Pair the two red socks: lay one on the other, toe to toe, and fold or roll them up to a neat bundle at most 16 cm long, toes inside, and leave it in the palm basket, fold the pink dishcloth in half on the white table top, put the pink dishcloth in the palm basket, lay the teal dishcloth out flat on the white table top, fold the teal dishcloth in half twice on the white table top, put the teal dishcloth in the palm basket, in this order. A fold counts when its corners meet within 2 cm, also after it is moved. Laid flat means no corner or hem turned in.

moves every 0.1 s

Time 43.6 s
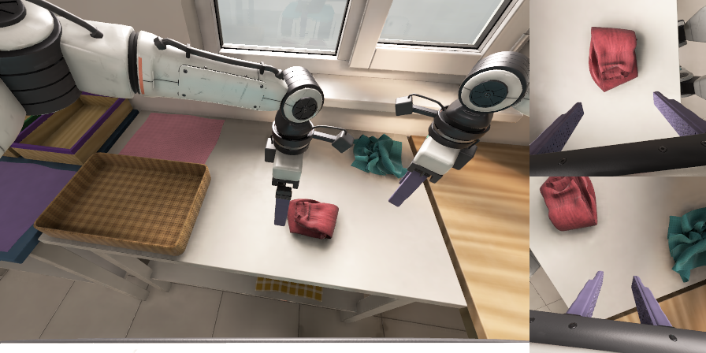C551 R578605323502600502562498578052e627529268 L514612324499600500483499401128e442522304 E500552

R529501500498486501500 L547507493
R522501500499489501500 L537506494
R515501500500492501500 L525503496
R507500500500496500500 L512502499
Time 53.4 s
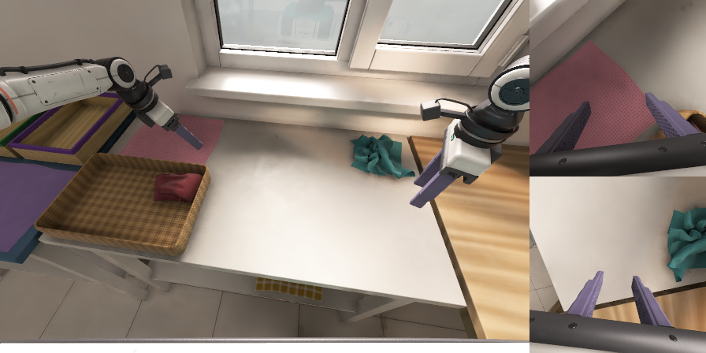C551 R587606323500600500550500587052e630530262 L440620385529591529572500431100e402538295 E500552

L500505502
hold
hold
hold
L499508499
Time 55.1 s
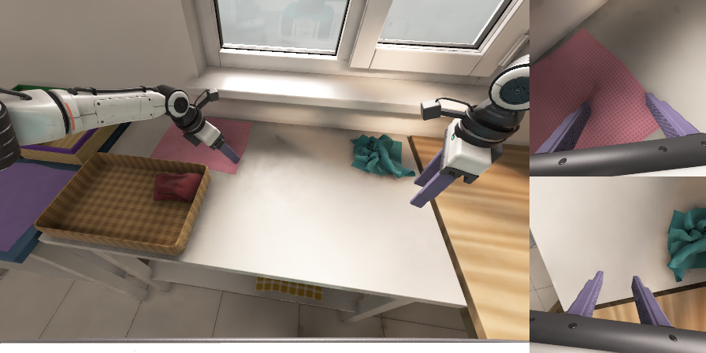C551 R587606323500600500550500587052e630530262 L470632380529591531573500432100e414541301 E500552

L555504490e534496510
L555504490
L556504491
L556504491
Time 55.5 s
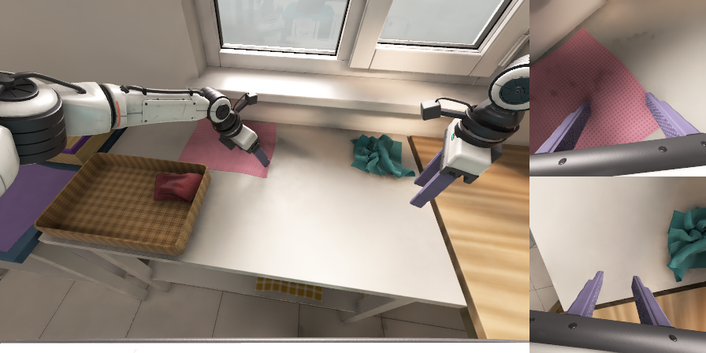C551 R587606323500600500550500587052e630530262 L494632377529591531573500432100e430540304 E500552

L555504490
L554504489e544504500
L553504488e544503497
L550503482
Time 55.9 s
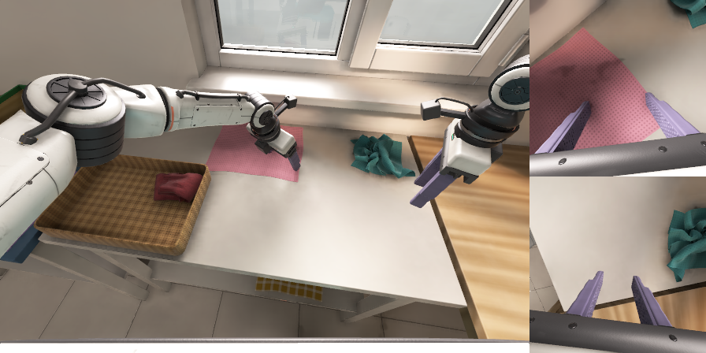C551 R587606323500600500550500587052e630530262 L514632374529591531573500432100e448541305 E500552

L543503474
L532503466
L520503459
L510499460499502501500e495486502
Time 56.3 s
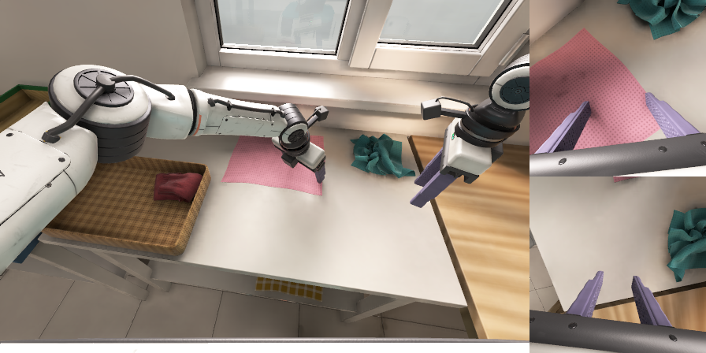C551 R587606323500600500550500587052e630530262 L532631359529590531573500432100e454537304 E500552

R500500500500500500496 L503494466497504503490
R496501502500499500500 L496486478496508505490
R491503503500498500500 L489481488496513506485
R482506506500496500500 L478485496496516507500
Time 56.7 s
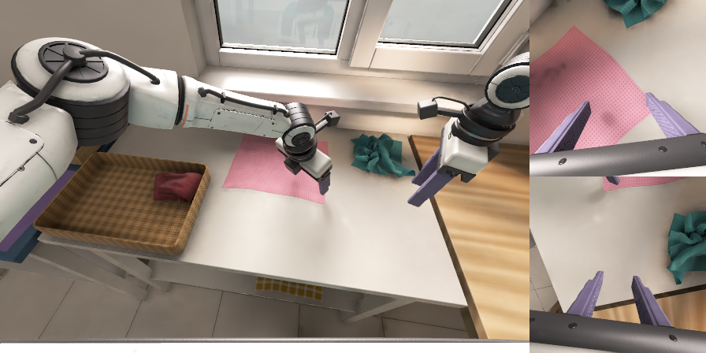C551 R586606323500600500549500587052e629530264 L531627349527593525566501425100e450532305 E500552

R475508509500495500500 L469491499496517507482
R470510510500494500500 L463496501497517507500
R468510511500493500500e483499526 L461497502498517507492e477497501
R468511511500493500500e481499526 L460498502498517507500e478495500
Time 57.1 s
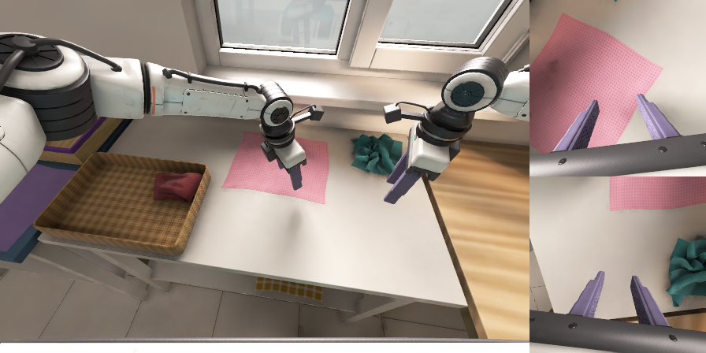C551 R573610328500600500540500592048e623530274 L515623349521597513542503409069e440531305 E500552

R468511511500494500500 L459498502498517507492e480497500
R467511511500494500500 L459498502498517508500e482497499
R467510511501493501500 L460497502498517507492e483498499
R468510510501493501500 L460498502498517507500e483497498
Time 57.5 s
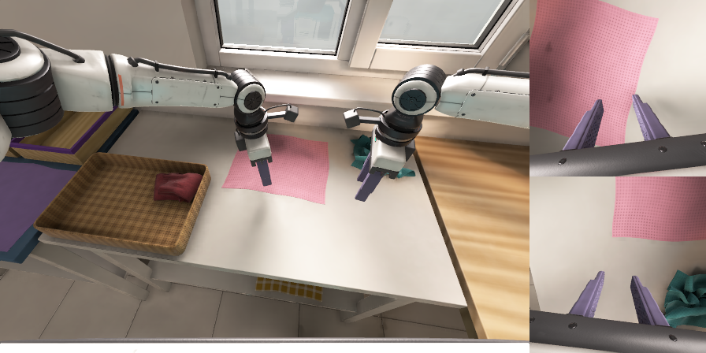C551 R558615332500600500531500595048e614532285 L497622350513599506517504402053e431529305 E500552

R468510511500493500500 L460498502498518507495
R468510511500494500500 L460498502498517507500
R470510510501494500500 L462498502498516507500
R476507508501495500500 L470498502499513506500
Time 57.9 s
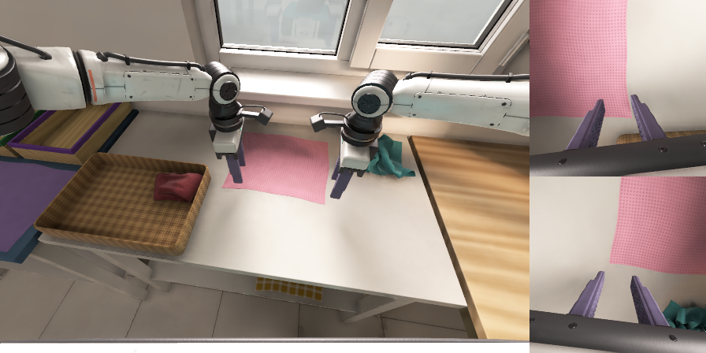C551 R544620337500600500521500598048e603535293 L480622350504600501491501400048e424529303 E500552

R483505506500496501500 L479498502500509504500
R491503504 L489499501500505502500
hold
hold
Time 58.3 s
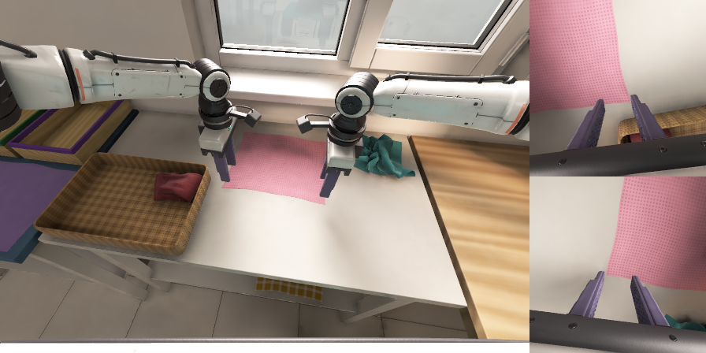C551 R539621339500600500518500598048e599536296 L474621351501600500482500402048e421529303 E500552

hold
hold
R500507502 L499508501e505501502
R499515504 L499516503
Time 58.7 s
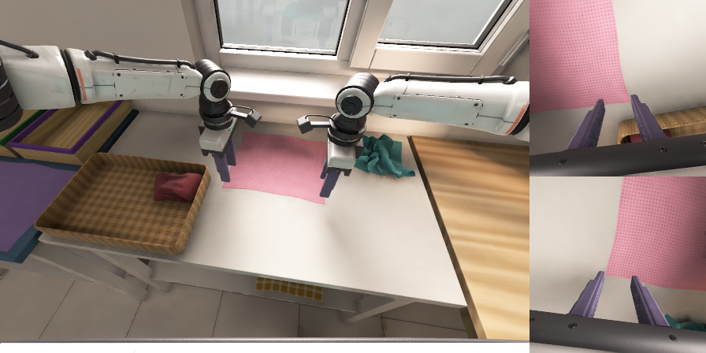C551 R540622339500600500518500598048e599537296 L474622351500600500482500402048e422529303 E500552

R499523505 L499522505500499500500
R499526506e490510505 L498525506
R499521504500499500500 L499521504
R499513503501499500486 L500514502500500500486
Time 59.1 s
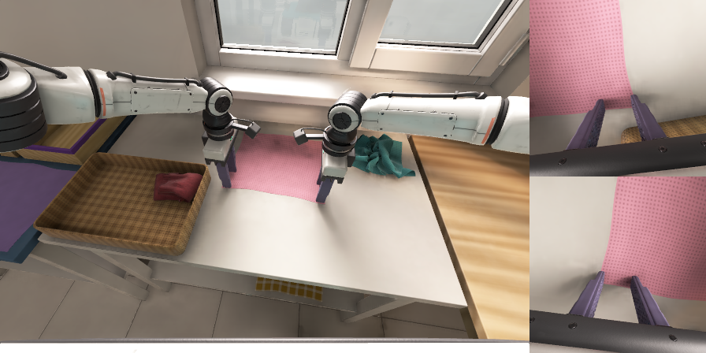C551 R539632341500600499517501598048e595541297 L474632353500600500483500402048e425535304 E500552

R500507502 L500507501
R500505501500500500490 L500505501500500500490
R501505501499500500490 L500505502500500500490
R501505502500500500490 L500505502500500500490
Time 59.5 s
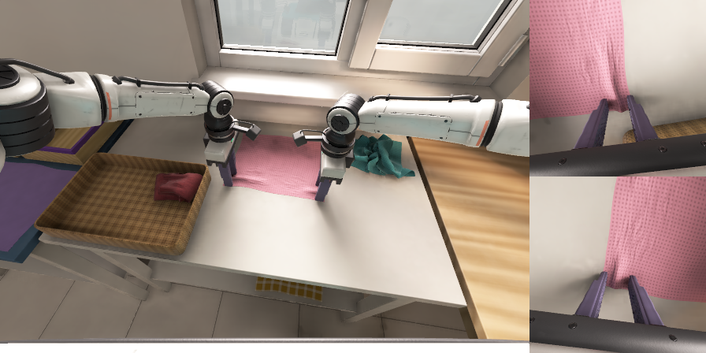C551 R539633343500600500517500599034e595541298 L474633354500600500483500402037e426536304 E500552

R501505501500500500490 L500505501500500500490
R501505502500500500490 L500505501499500500490
R501505502499500499490 L500505502499500500490
R501505502500500499490 L500505502500500500490
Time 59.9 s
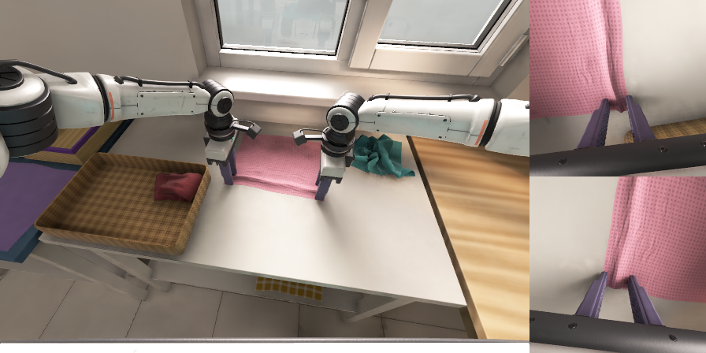C551 R539633343500600500517500599038e594542298 L474633355500600500483500401027e427537305 E500552

R502505502500500500490 L500505501500500500490
R502505501500500500490 L500505502500500500490
R502505502500500500490 L500505502500500500490
R502505501499500500491 L500505501500500500490
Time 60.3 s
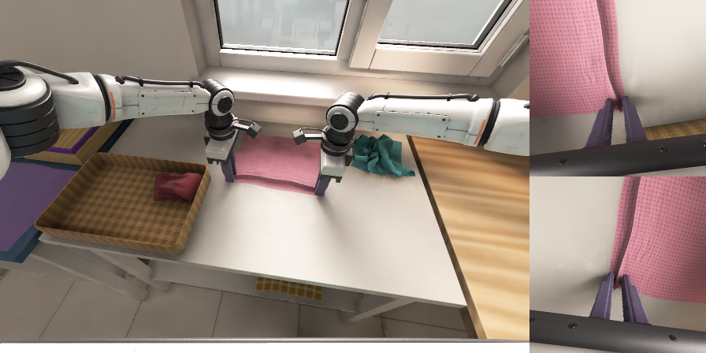C551 R539633344500600501517499599015e594542298 L474633356500600500483500401017e427537305 E500552

R502505501499501500492 L500505501499500500491
R502505501500501500495 L500505501499500500491
L500505501500500500492
L500505500500500500495
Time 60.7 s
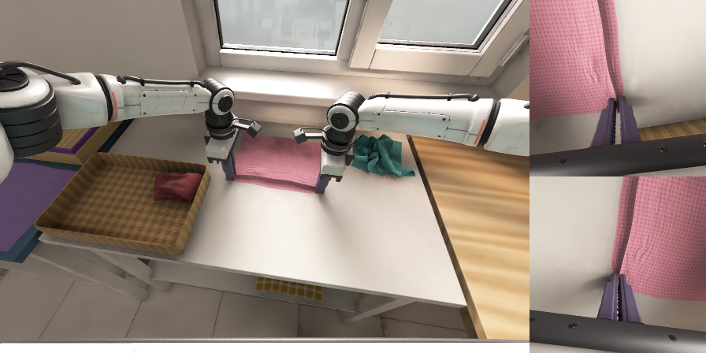C551 R539633344499600500518500598003e594542298 L474633356500600500483500401008e427537305 E500552

hold
hold
hold
hold
hold
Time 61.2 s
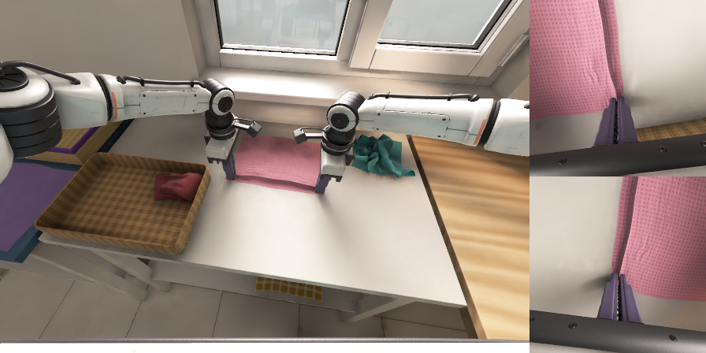C551 R539633344499600500518500598003e594542298 L474633356500600500483500401003e427537305 E500552

R501498499500499499500 L500498497
R501489496 L500489493500499500500
R500474492500498500500e505495499 L499474487500498500500e487477498
R499462488500497500500e510481496 L498462481500497500500
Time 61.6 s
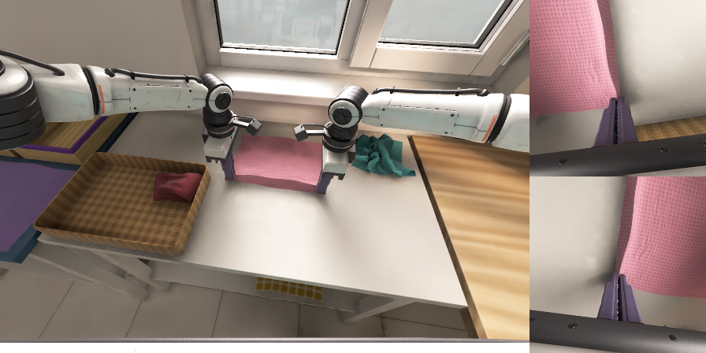C551 R539627342500600500516500599003e596540297 L474627352500600500484501401003e424532303 E500552

R499457485500497500500e511473496 L498457478499497500500
R498456484500497500500 L498456476499497500500
R499458482499497500500 L498457473499497501500
R498459479499496500500 L498459471499496501500
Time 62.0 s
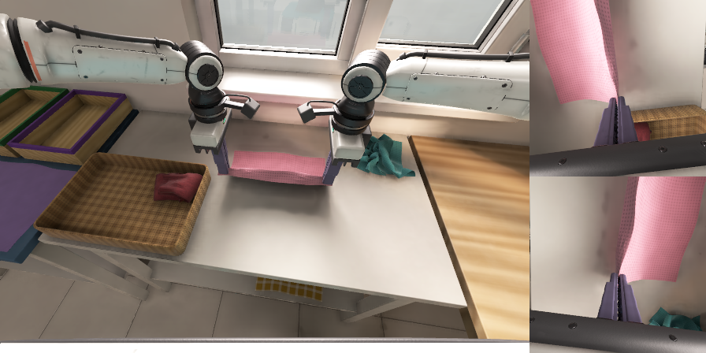C551 R539608335500600501511499599003e601530294 L473608342500600501489501401003e415518299 E500552

R498462476499496500500e509480492 L498462468499496500500e484473487
R498463474499496500500e509480491 L498463465499496500500e484473485
R499464473499496500500e508482491 L497464463499496500500e484476484
R498465473499496500500 L498464463499496500500
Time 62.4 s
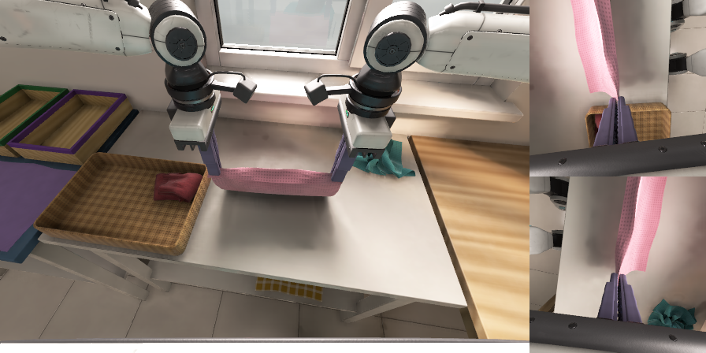C551 R538591324500600501505499600003e606521290 L472592327500600501495501400003e407507293 E500552

R497465473499496500500 L498465464499496500500
R498465473500497500500 L498465464499496500500
R499467474500497500500 L498466465498497500500e490480483
R498470475499496499500 L498469468498497501500
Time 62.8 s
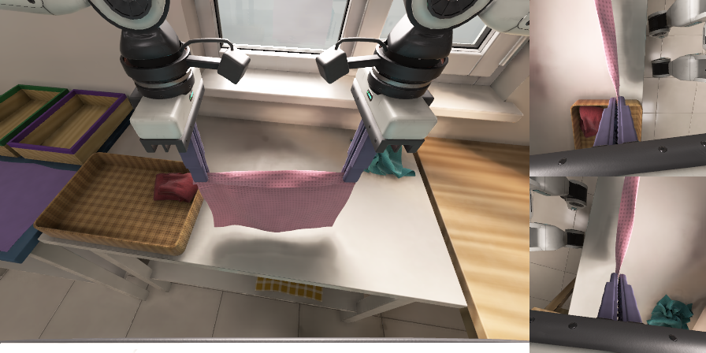C551 R537576312500600501499499600003e608514287 L471576311500600501501501400003e401498285 E500552

R498477482 L499476476499497501500
R499485489499498500500 L499485485
R500493494 L499493493
hold
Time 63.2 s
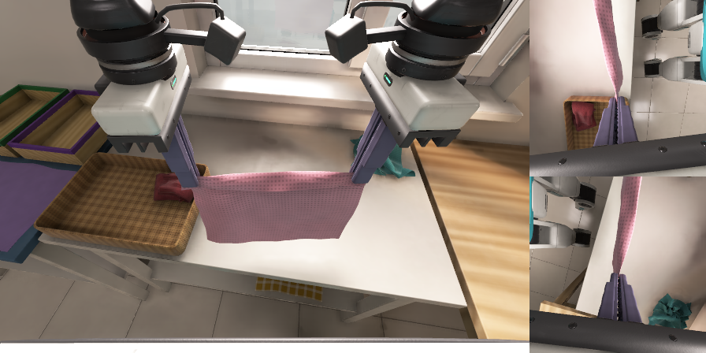C551 R537569306500600500496500600003e608511285 L471569304500600500503500400003e400494281 E500552

hold
hold
hold
hold
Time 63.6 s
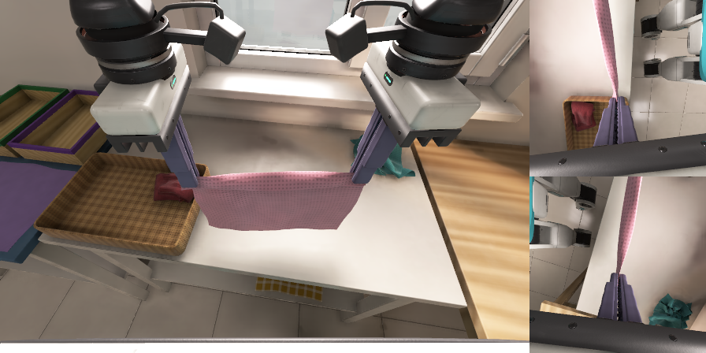C551 R537569306500600500496500600003e608511285 L471569304500600500503500400003e400494281 E500552

hold
hold
R500501501 L500501501
R500506506 L500506506
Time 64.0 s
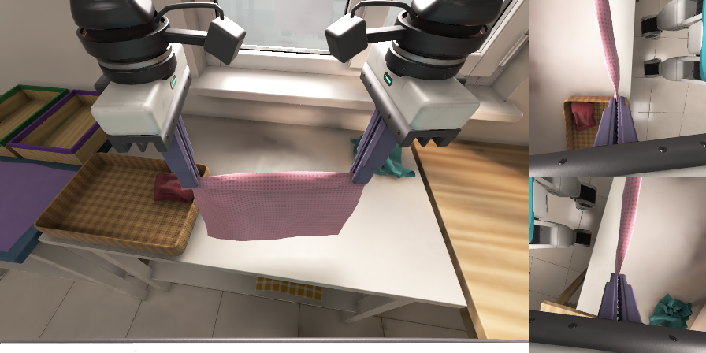C551 R537569306500600500496500600003e608511286 L471569304500600500503500400003e400494281 E500552

R499512513 L500512512
R499522522e496508506 L500522522
R499530530e493511509 L499530530
R499535535 L499535535
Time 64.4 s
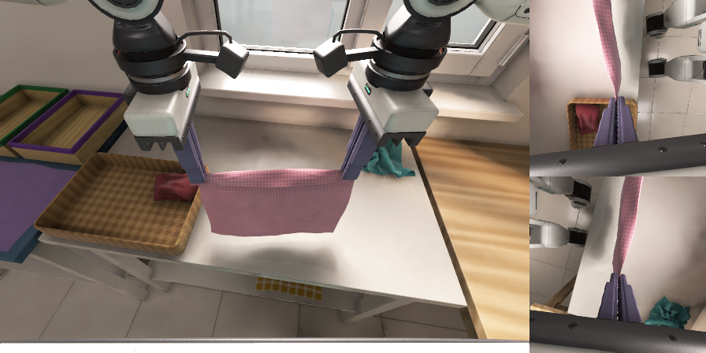C551 R536578315500600500496500600003e606515288 L471578313499600499503499400003e402499286 E500552

R499537537 L499537537501499499500e509518515
R499537537 L499537537
R499537538 L499537537
R499537538 L498537538
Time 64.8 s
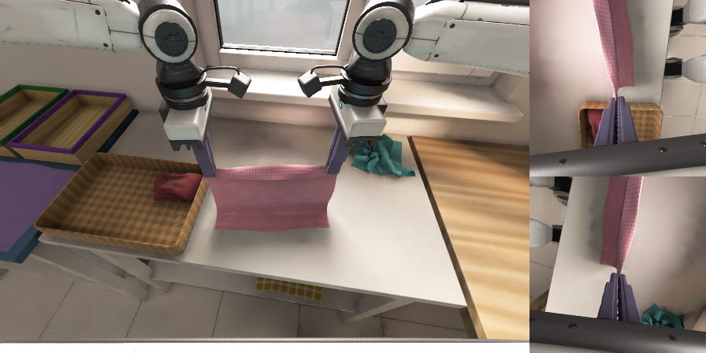C551 R536594331500600499496501600003e600523294 L470594329500600499504499400003e407509293 E500552

R499538537 L499537537
R498539530e484517510 L499538530e515521512
R499539520e488517507 L500539520
R500534503e498515502 L500534502
